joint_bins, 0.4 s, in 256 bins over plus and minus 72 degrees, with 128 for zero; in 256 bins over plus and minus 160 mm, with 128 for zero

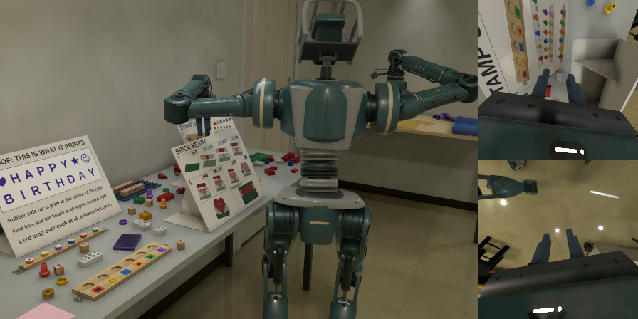R joints 127 71 -98 120 -66 106 -39, 337 -299 343, 1 0 -100, 100 2 1, 31. L joints 93 125 -79 133 -79 99 -27, 187 461 233, 3 -6 -100, -59 -81 3, 34. Torso joints 371. Base. Camera -1597 114 633, 96 11 -27, 12 -99 2

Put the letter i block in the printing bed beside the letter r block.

128 128 128 128 128 128 128 72 128 128 128 128 128 128 128 79 128 137 134 105
